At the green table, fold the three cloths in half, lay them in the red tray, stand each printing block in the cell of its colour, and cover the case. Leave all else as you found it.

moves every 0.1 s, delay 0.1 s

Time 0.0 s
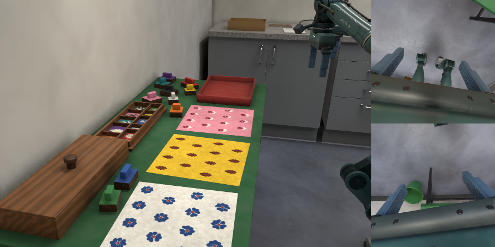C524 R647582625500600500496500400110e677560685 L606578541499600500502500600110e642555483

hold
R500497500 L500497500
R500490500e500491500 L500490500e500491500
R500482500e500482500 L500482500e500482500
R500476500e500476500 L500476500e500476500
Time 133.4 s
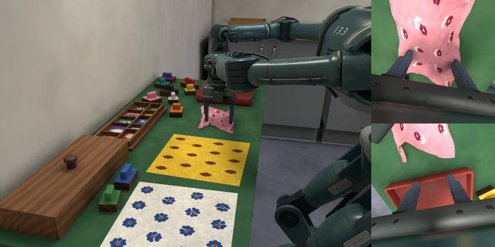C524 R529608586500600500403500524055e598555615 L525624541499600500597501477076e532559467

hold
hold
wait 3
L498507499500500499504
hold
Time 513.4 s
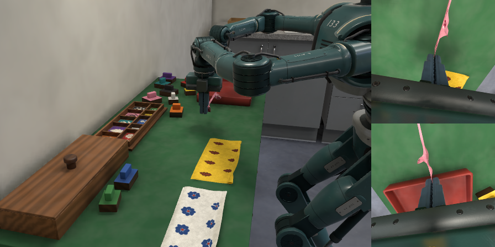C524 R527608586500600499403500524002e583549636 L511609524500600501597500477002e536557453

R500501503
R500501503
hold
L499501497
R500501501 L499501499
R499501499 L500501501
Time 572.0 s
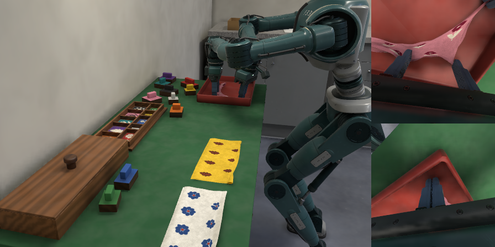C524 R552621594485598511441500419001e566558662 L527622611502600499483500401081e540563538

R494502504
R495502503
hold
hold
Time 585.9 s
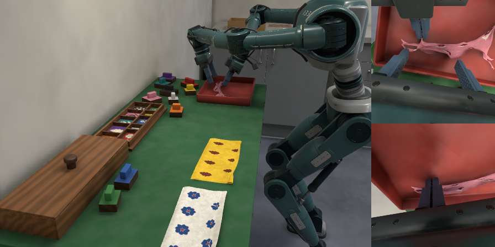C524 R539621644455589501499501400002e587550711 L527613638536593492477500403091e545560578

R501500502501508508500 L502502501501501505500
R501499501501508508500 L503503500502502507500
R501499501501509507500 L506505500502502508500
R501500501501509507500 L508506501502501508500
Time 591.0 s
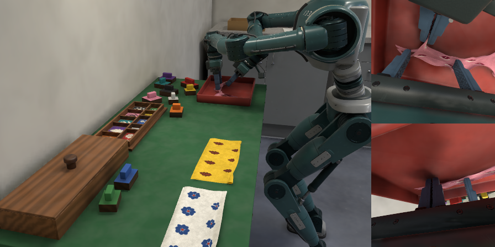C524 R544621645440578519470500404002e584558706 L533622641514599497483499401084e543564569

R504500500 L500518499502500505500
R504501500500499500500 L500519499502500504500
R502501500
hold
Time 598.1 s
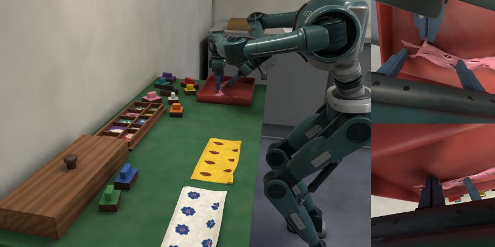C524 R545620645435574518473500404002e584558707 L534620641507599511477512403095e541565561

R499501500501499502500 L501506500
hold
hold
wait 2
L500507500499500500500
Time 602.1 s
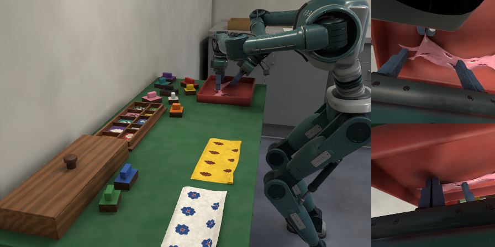C524 R549620645443582510482500402002e587555711 L535622642499600500475500403094e542563567

hold
R500501501500500499500
hold
hold
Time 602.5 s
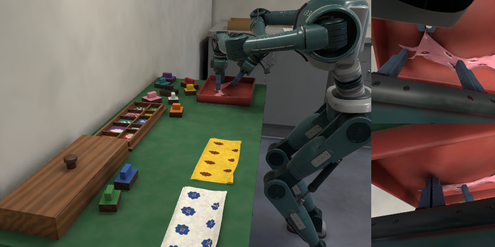C524 R550620645446584509483500401002e588554712 L535622642499600500475500403094e542563567

hold
hold
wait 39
R503501501500498497500
R506501502500497494500
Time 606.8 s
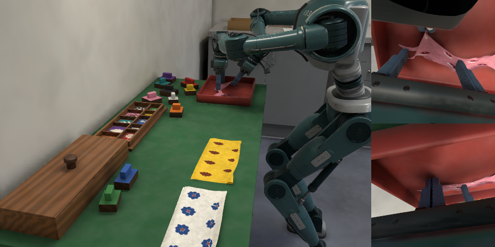C524 R550620645446584509483500401002e588554712 L535622642499600500475500403094e542563568

R507501502499496493500
R508501502499495493500
R509501502500495493500
R510501502500495493500
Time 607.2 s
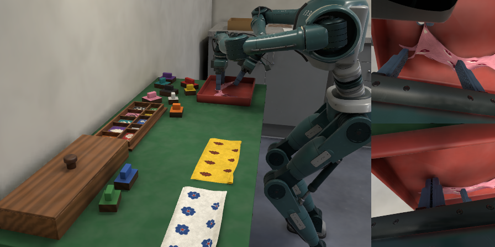C524 R553620645453588504490500400002e590552714 L535622642499600500475500403093e542563568

R510502503500496492500
R510502503500496492500
R508502502
R506501502500499497500
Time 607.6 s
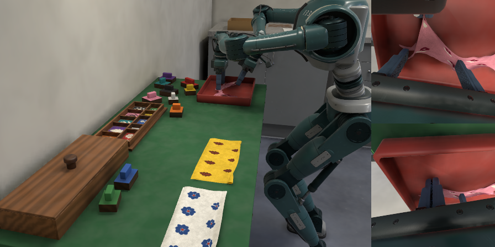C524 R555620645461592501497500400002e592550716 L535622642500600500475500403093e542563568

hold
hold
R504502502
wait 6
R507502503501499495500
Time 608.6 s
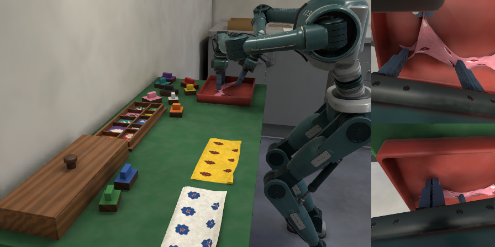C524 R556620645461592500497499400002e592550716 L535622642500600500475500403093e542563568

R511502504501497493500
R513502504501495492500
R514502504501495491500
R514503504501496491500
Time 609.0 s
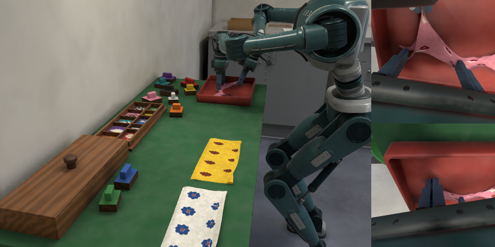C524 R557621646466594499501500400002e593549717 L536622642500600500475500403093e542563568

R514503504501496491500
R512502504501497493500
hold
hold
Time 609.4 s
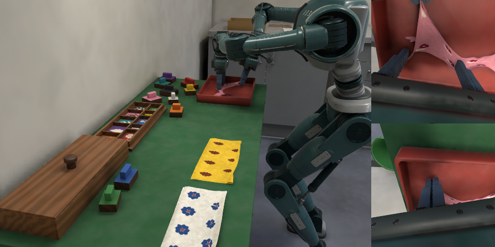C524 R560621647473596497507499400002e594548718 L536622642500600500475500403092e542563568

hold
hold
hold
hold
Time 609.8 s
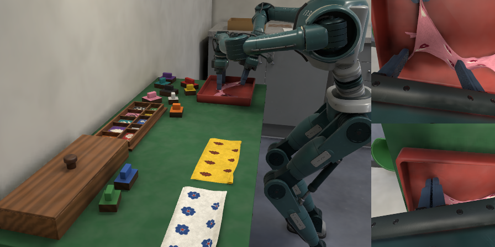C524 R560621647474596497508499400002e594548718 L536622642500600500475500403092e542563568

hold
hold
hold
hold
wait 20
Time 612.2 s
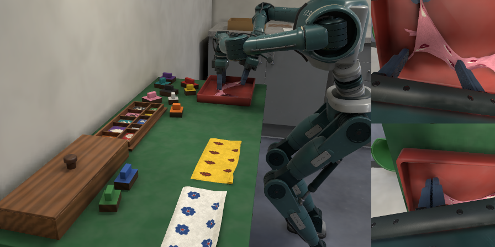C524 R561621647474596497508499400002e594548718 L536622642501600500475500403092e543563568

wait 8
L492520494
L491522494
hold
hold
hold
R509503503501499496500
R512503504501498495500
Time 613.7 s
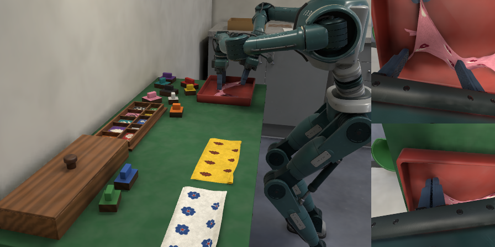C524 R561621647474596497508499400002e594548718 L536622642501600500475500403092e543563568

R514503505501498495500
R515503505502498494500
R515503505502498494500
R516503506502498494500
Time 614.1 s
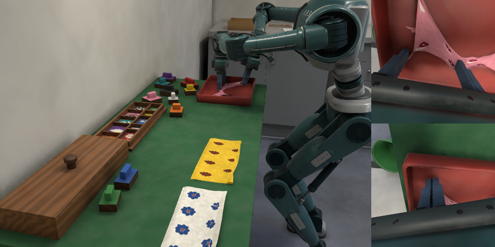C524 R563621647476597497511500401002e596548719 L536622643501600500475500403092e543563568

R517503506501498494500
R517503506501498493500
R515503505
hold
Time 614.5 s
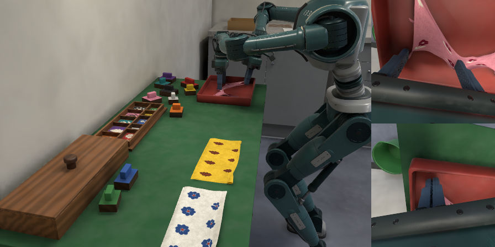C524 R566621648479598496514499401002e597548720 L536622643501600499475500403092e543563568

hold
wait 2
R506503503502500497500
R503503502502500498500
R501503501501501499500e497496498
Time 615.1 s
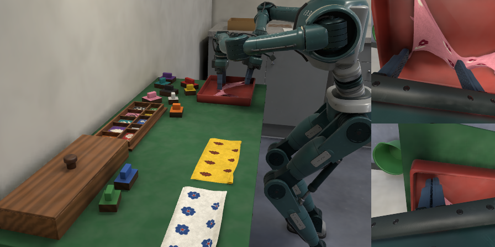C524 R566621648479598496514499401002e597547720 L536622643501600499475500403092e543563569

R499502501500501500500e499498499
R497502501500500501500e499500498
R496502500501500501500
R497501500
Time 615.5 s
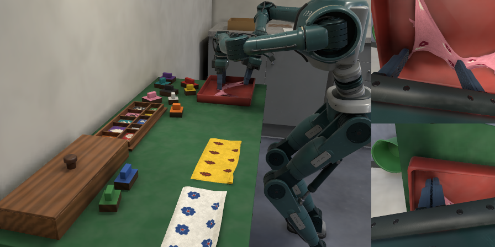C524 R564621648476597496514500401002e597547720 L536622643501600499475500403092e543563568

hold
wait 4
R500502501500500499500
hold
R500502502500500499514 L493521494
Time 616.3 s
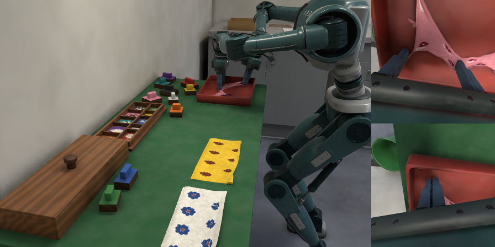C524 R564621648475597497514500401002e596547719 L536622642501600500475500403092e543563568

R500502502500500499505 L494518495
L496514496
R498502500500500500494 L497510497
R498501500501500500506 L498507499
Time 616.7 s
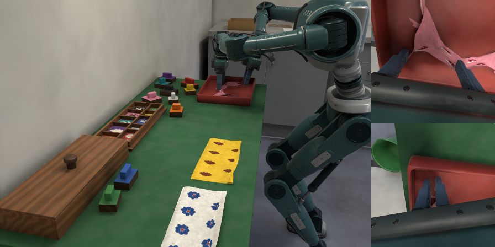C524 R564621648476597496514500401006e597547720 L536622642500600500475500403093e542563568

L500503500
R500501500500500500500 L501500500
R500501500
L500500501
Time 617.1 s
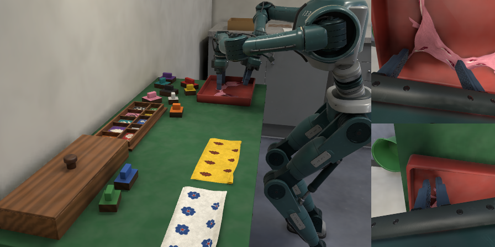C524 R564621648476597497514500401012e596547719 L536622642500600500475500403093e542563568

L500500501
hold
hold
hold
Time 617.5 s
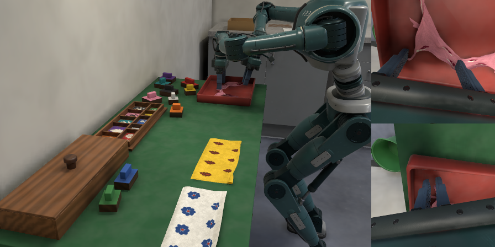C524 R564621648476597497514500401012e596547719 L536622643500600500475500403093e542563568

hold
R500502500
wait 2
R501499500500500500503 L500499500
R502493501500501499500 L499493500500499499500
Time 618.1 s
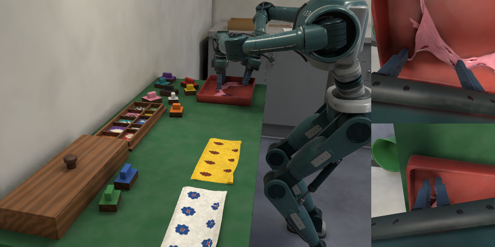C524 R564622648476597497514500401012e596547719 L536622643500600500475500403093e542563568

R502487501500502498506 L499486500500497498497
R502485501500502498500 L498483499499496498509
R502486500501503497500 L499485498499495498500
R501490501501507497500 L499490496500493499500
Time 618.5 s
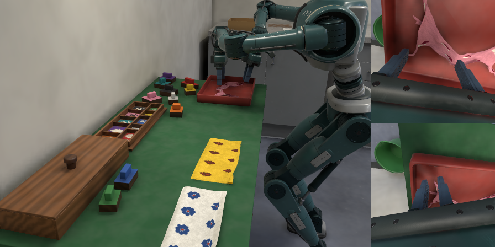C524 R565616648478598497512500401018e597545720 L535616642502600499480500402092e542561568

R500493500500511497500 L498494492500491500500
R500495501499514497500 L497495487500489501500e496496487
R499495501499516497504 L496495482500487501500e495496482
R499496500500517496500 L496496477500486501503e494496476
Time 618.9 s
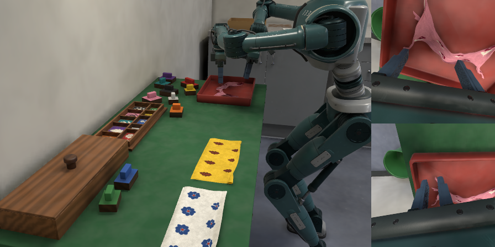C524 R565613649482598500498499400018e596543719 L535613639503600500491500400092e541560564

R499498500500518496500 L496498473499485501500
R498498500500519496500 L496499473499485501495
R498499501499519496503 L497499476500484501500
R498500501499520497500 L498500479500485501500
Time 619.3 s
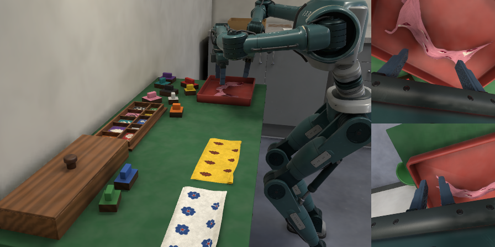C524 R564612649489599504469500405026e594543717 L533612628500600500515500401090e539559554

R498500501499520498500 L499500482500486500500
R498500501498519498500 L500500485499486500500
R497501501498519499500e500499500 L500501486499486499500
R497501501499518499500 L500501487500487500500
